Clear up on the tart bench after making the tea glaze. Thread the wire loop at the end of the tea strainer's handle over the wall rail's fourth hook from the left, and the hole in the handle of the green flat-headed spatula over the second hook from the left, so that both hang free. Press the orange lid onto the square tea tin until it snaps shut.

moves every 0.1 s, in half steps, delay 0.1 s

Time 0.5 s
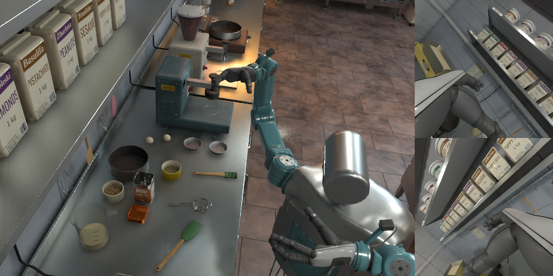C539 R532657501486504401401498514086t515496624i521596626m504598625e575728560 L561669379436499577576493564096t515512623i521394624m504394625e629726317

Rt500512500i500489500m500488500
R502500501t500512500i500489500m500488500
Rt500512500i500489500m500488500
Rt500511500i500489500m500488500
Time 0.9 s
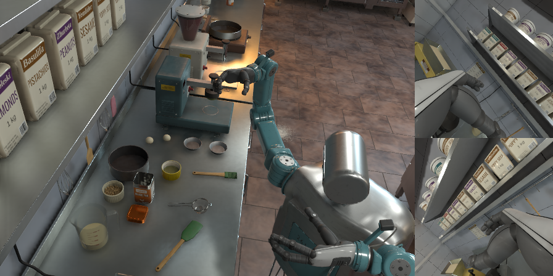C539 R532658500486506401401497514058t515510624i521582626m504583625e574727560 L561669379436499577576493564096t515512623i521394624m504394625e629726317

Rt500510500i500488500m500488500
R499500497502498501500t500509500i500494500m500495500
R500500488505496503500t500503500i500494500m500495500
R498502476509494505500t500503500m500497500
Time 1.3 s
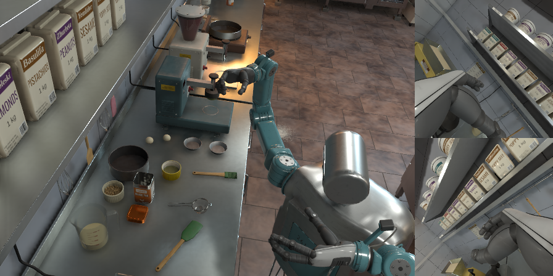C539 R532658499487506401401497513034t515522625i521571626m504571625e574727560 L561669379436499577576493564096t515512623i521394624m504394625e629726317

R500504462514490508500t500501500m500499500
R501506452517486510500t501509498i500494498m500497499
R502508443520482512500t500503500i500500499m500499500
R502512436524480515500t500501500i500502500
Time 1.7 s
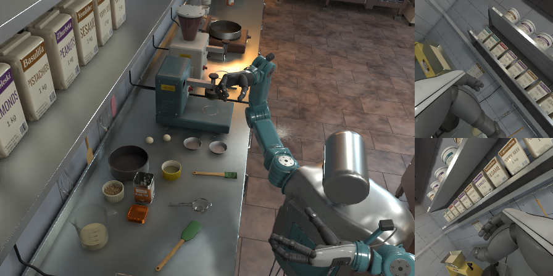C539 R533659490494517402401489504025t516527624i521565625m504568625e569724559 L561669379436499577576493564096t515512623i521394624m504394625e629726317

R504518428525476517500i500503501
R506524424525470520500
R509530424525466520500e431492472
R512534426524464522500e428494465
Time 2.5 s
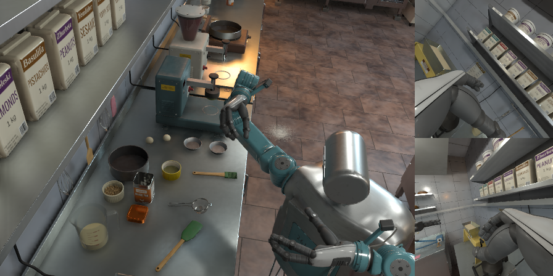C539 R538674461528551419419467451027t515526624i521568625m504568625e543721548 L561669379436499577576493564096t515512623i521394624m504394625e629725317

R511552462502458524500e440560449
R504554474496464521500e449572450
R496556484490470520500e464582455
R483560490490478517500e481586462
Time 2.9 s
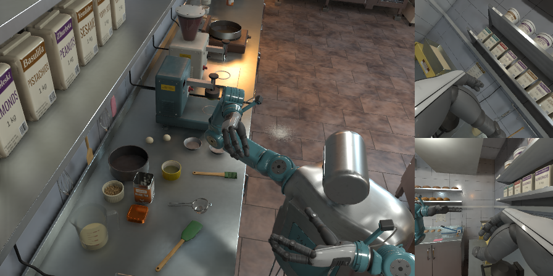C539 R541685454540557429443454431027t515526624i521568625m504568625e530733537 L561669379436499577576493564096t515512623i521394624m504394625e629725317

R469564493492488514500e496586472
R459570498493498512500e511584481
R451576503497506510500e524582491
R447582510499512509500e536576499
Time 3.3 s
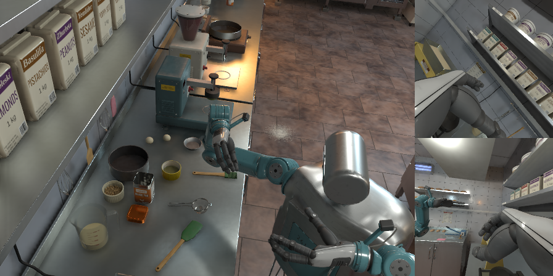C539 R533699453539556427453444432027t515526624i521568625m504568625e528752530 L561669379436499577576493564096t515512623i521394624m504394625e629726317

R447586514503518507500e546570505
R448590520508522507500e555564510
R452594529510524506500e563558515
R457596537514524504500e572552520
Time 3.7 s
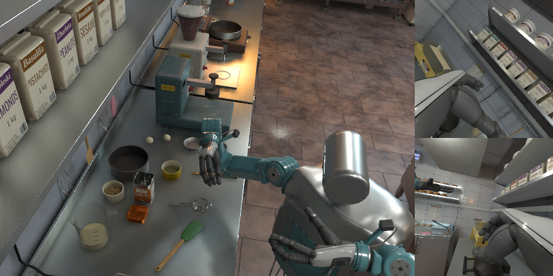C539 R521718456526560424447443437027t515526624i521568625m504568625e538768530 L561669379436499577576493564096t515512623i521394624m504394625e629725317

R464598544517524503500e575542522
R472596551521526504500e580534526
R480594556524526503500e582526527
R486590562527524502500e582516527
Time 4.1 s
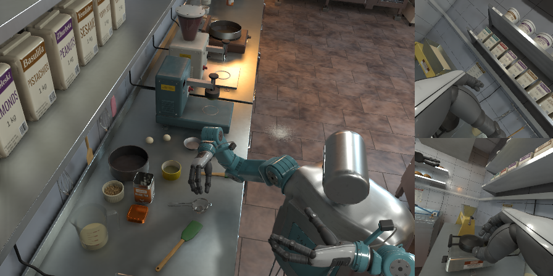C539 R514739466510570429437450441027t515526624i521568625m504568625e554778535 L561669379436499577576493564096t515512623i521394624m504394625e629726317

R493584566528522501500e582508527
R499576567528522501500e580500526
R506570567529520499500e577494523
R511562567531516500500e571488522
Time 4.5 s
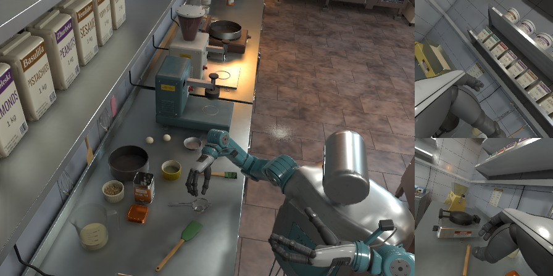C539 R512757481499582443427460444027t515526624i521568625m504568625e572781540 L561669379436499577576493564096t515512623i521394624m504394625e629726317

R515554568529514499500e565484521
R517546564527514498500e560484518
R518538555525512497500e554484514
R516530550523510497500e545480511
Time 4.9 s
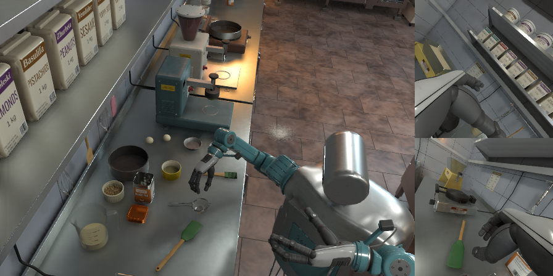C539 R515769496495592461421473445027t515526624i521568625m504568625e587778544 L561669379436499577576493564096t515512623i521394624m504394625e629726317

R515524544520508498500e537482508
R513518536517506499500e530484509
R512512526513504498500e522488506
R508506517508502498500e514492504
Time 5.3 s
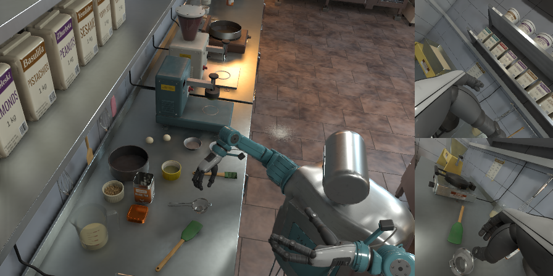C539 R518774505494597475418481447027t515526624i521568625m504568625e595775546 L561669379436499577576493564096t515512623i521394624m504394625e629726317

R504504509e506494501
hold
hold
hold
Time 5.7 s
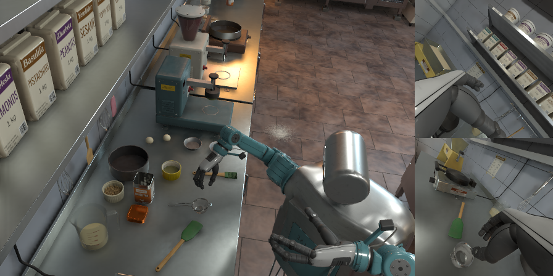C539 R519775507495597477417483447027t515526624i521568625m504568625e597773546 L561669379436499577576493564096t515512623i521394624m504394625e629725317

R489500507499496497500
R476502516499494495500
R456508530496490491500
R448512532496488488500
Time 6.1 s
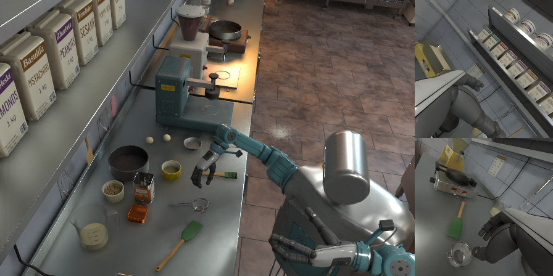C539 R516775509498597476418485444027t515526624i521568625m504568625e594772547 L561669379436499577576493564096t515512623i521394624m504394625e629726317

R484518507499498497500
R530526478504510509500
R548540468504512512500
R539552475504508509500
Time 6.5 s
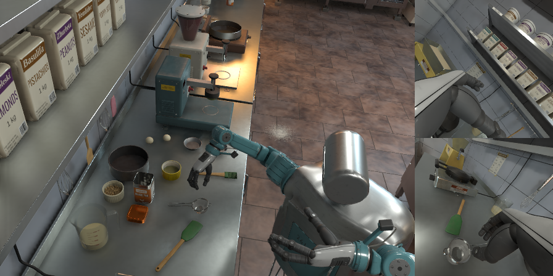C539 R515780509498597476418485444027t515526624i521568625m504568625e593772547 L561669379436499577576493564096t515512623i521394624m504394625e629726317

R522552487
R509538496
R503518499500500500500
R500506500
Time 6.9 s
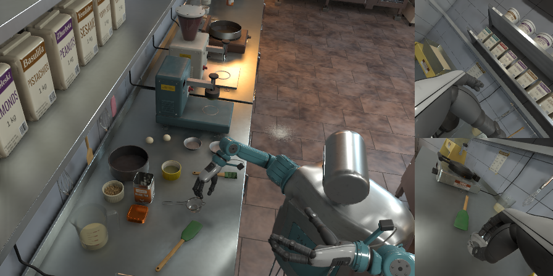C539 R519789507495597477417483446027t515526624i521568625m504568625e603778541 L561669379436499577576493564096t515512623i521394624m504394625e629725317

hold
hold
R486494503
R473490507
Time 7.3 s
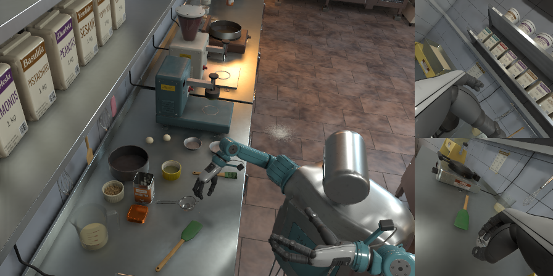C539 R519789507495597477417483446027t515526624i521568625m504568625e604778540 L561669379436499577576493564096t515512623i521394624m504394625e629725317

R454494510
R443502512
R449508511
R464510509
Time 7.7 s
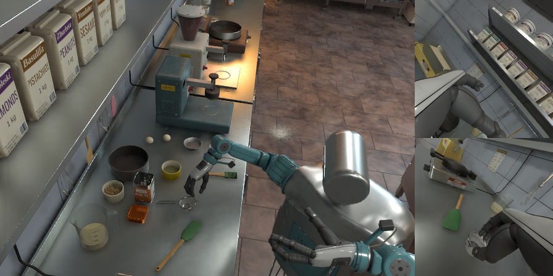C539 R509789509495597477417483446027t515526624i521568625m504568625e595777544 L561669379436499577576493564096t515512623i521394624m504394625e629726317

R482508506
hold
hold
R501500498500498500500
hold
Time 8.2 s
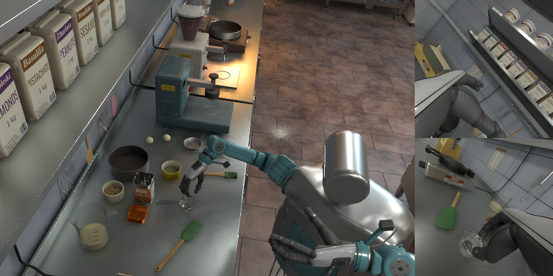C539 R506790510495597477417483446027t515526624i521568625m504568625e591777544 L561669379436499577576493564096t515512623i521394624m504394625e629726317

R500500500500500500500
R500500500
R502506497502500501500
R503514495503498502500
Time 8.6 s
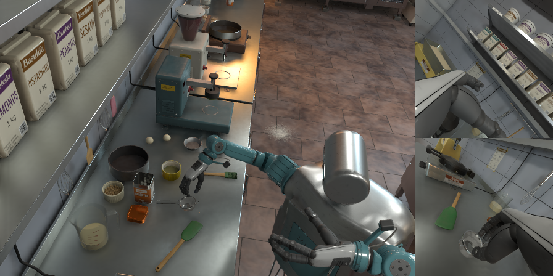C539 R506790510495597477418483446027t515526624i521568625m504568625e591777544 L561669379436499577576493564096t515512623i521394624m504394625e629726317

R507524497503498502500
R507532500
R509536501
R507534500
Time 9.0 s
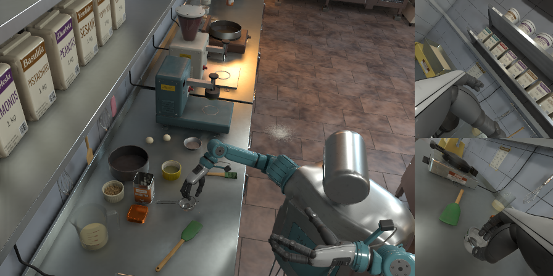C539 R507796509494598479418483445027t515526624i521568625m504568625e594778543 L561669379436499577576493564096t515512623i521394624m504394625e629726317

R507528500
R505520499
R503510499
hold
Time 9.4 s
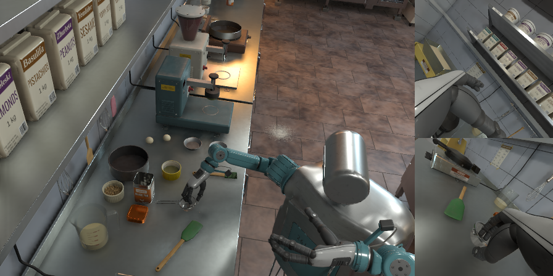C539 R508801509494598479418483445027t515526624i521568625m504568625e597780541 L561669379436499577576493564096t515512623i521394624m504394625e629726317

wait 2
Rt500505500i500495500m500495500
hold
Ri500495500m500495500
Rt500504500i500495500m500495500
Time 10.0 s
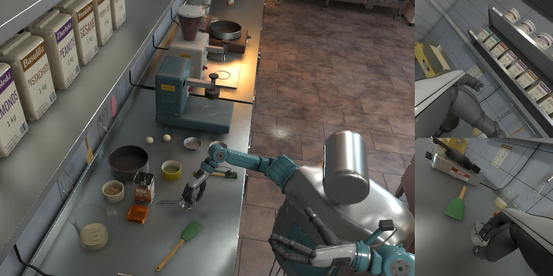C539 R508801509494598479418483445020t515529624i521564625m504564625e597780540 L561669379436499577576493564096t515512623i521394624m504394625e629726317

Ri500495500m500495500
Rt500504500i500494500m500495500
Rt500504500i500494500m500494500
Rt500504500i500494500m500494500
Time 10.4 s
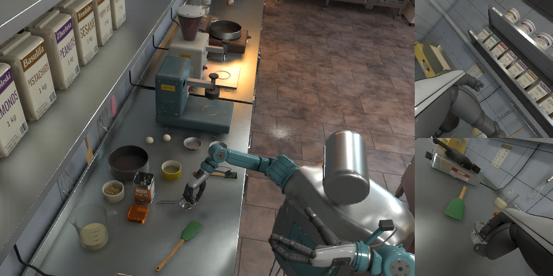C539 R508801509494598479418483445010t516533624i521558626m504559626e597780540 L561669379436499577576493564096t515512623i521394624m504394625e629726317

Rt499504500i500494500m500494500
Rt499501500m500498500
Rt500504498i500497498m500499498
Rt501509497i499495497m500498498
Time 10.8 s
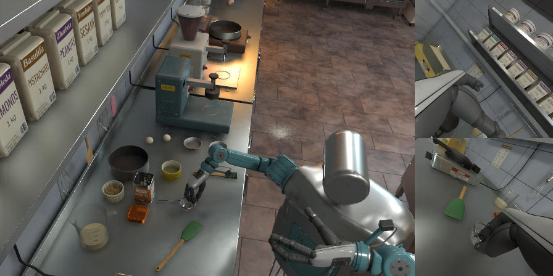C539 R508801509494598479418483445003t515535625i521553626m504553626e597780540 L561669379436499577576493564096t515512623i521394624m504394625e629726317

Rt501512496i499495497
Rt502512496i500497498
R500494500i500498498
R500486500i500498498
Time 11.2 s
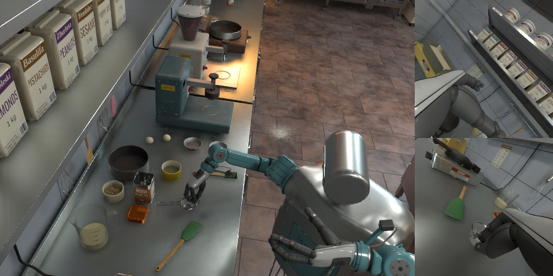C539 R508801509494598479418483445001t515536624i521550625m504553625e597780540 L561669379436499577576493564096t515512623i521394624m504394625e629726317

R500474500t502511497i500498498
R500462500
R500460500
R500466500
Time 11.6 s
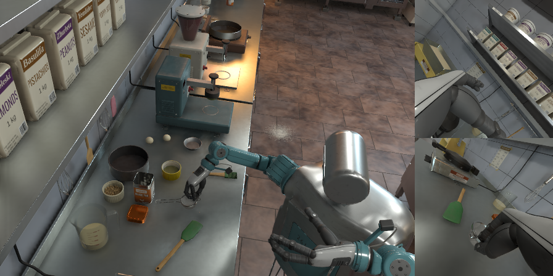C539 R508796509494598479418483445001t515535624i521550625m504553625e595779542 L561669379436499577576493564096t515512623i521394624m504394625e629726317

R500480500
R500492500
R500498500
hold
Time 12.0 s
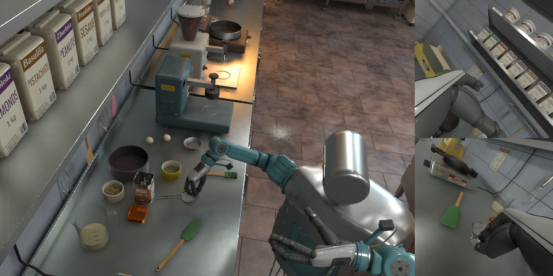C539 R508791509494598479418483445001t515536624i521550625m504553625e594777544 L561669379436499577576493564096t515512623i521394624m504394625e629726317

hold
R497486498501500503500
R491472492501498505500
R475460480504488509500
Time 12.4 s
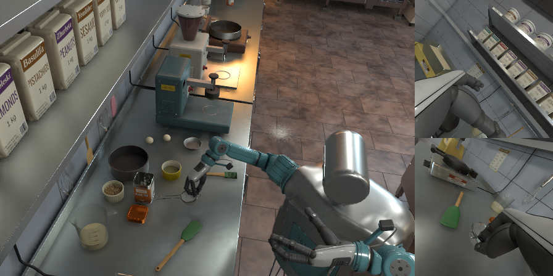C539 R508790509493598479418483445001t515536624i521550625m504553625e594777544 L561669379436499577576493564096t515512623i521394624m504394625e629726317

R458452470506478513500
R437450464507472516500t503512496i500498498
R425448466508470517500
R420444482506474518500
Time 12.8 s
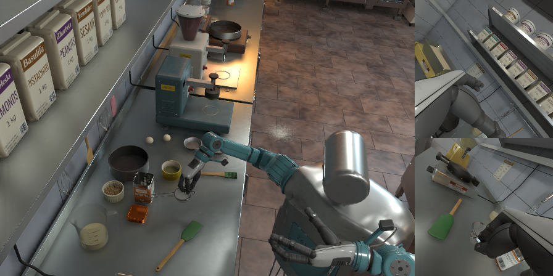C539 R499781504488598482429479433001t515536624i521550625m504553625e581773547 L561669379436499577576493564096t515512623i521394624m504394625e629726317

R420438501503480518500
R426434521501490517500
R434432535501498517500
R440430545500506516500
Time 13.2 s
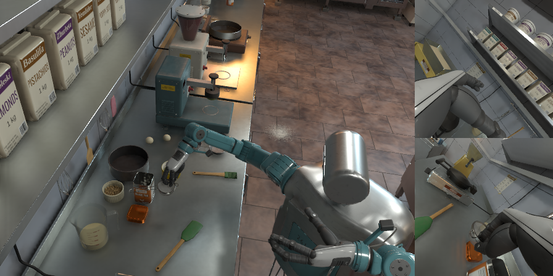C539 R482768503479596483442473423001t515536624i521550625m504554625e563764549 L561669379436499577576493564096t515512623i521394624m504394625e629725317

R445428551498510515500
R451428554495516516500
R456428557495520516500
R460428558495522516500
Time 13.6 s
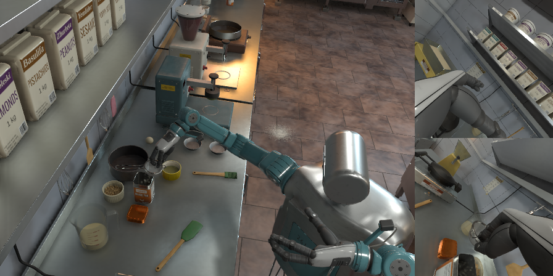C539 R470752514467593483441465427001t515536624i521550625m504554625e555757549 L561669379436499577576493564096t515512623i521394624m504394625e629726317

R462426559495524516500
R462426559495528516500
R464426560495530516500
R462426559495532516500e485466502
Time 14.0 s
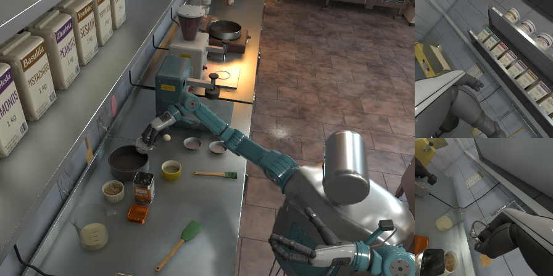C539 R461736526454588486433456440001t515536624i521550625m504554625e550752549 L561669379436499577576493564096t515512623i521394624m504394625e629726317

R459428559494532517500e486464503
R456430557494532517500
R451436557495532516500
R445448548496528514500
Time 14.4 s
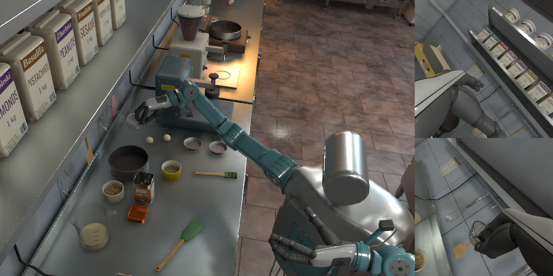C539 R452721539442581494427445458001t515536624i521550625m504554625e546744549 L561669379436499577576493564096t515512623i521394624m504394625e629726317

R444462538497522512500
R452480525499514509500
R464494513
R479500504501502503500
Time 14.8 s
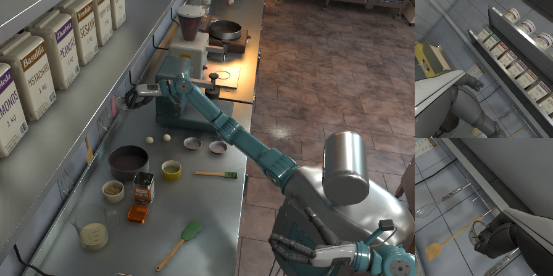C539 R441712548435576502427438471001t515536624i521550625m504554625e542736547 L561669379436499577576493564096t515512623i521394624m504394625e629726317

R493500500t504512496i500498498
hold
hold
R498508499503502499500
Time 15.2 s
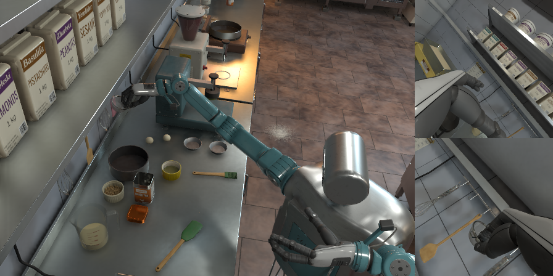C539 R438712549434575503427438472001t516536624i521550625m504553625e541735547 L561669379436499577576493564096t515512623i521394624m504394625e629726317

R498514499504502498500
R498516499504502498500
R497514501504502498500
R500510500
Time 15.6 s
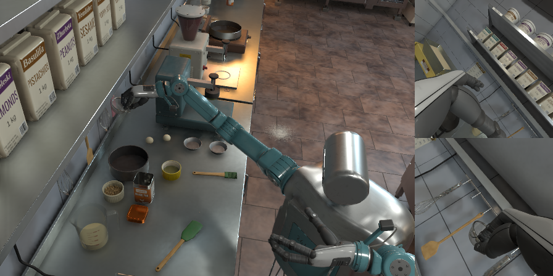C539 R438714549435576505426439471001t516536624i521550625m504553625e541736547 L561669379436499577576493564096t515512623i521394624m504394625e629726317

hold
R500500500
hold
hold
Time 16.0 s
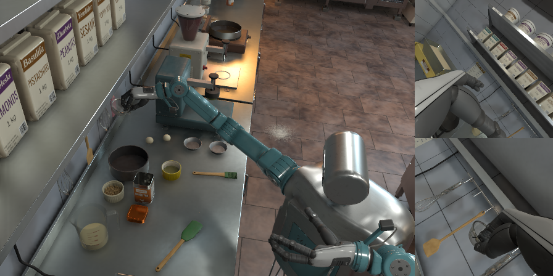C539 R437715549436576506426440471001t516536624i521550625m504553625e542736547 L561669379436499577576493564096t515512623i521394624m504394625e629726317

R500500500500498500500
R500502500499496502500
R500504500499496502500
R499506502499496502500
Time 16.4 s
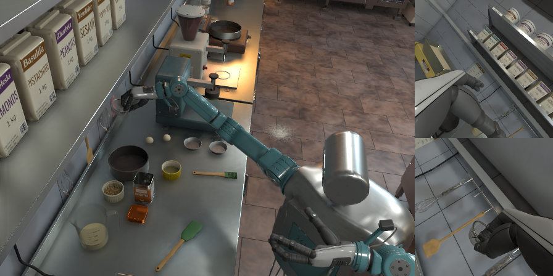C539 R437715549435576505426439470001t516536624i521550625m504553625e542736547 L561669379436499577576493564096t515512623i521394624m504394625e629726317

hold
R500504500502500501500
R498510499
R497518501502500504500
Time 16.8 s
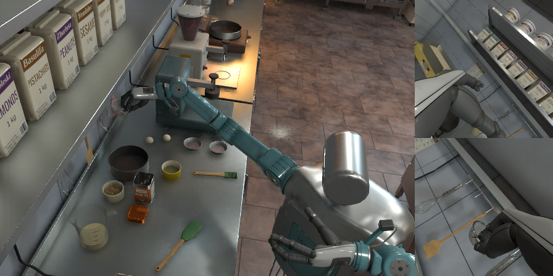C539 R437716549435576504427439469001t516536624i521550625m504553625e542737547 L561669379436499577576493564096t515512623i521394624m504394625e629726317

R493526503504500509500
R491534504507500516500
R485540505510500522500
R481544507513500529500
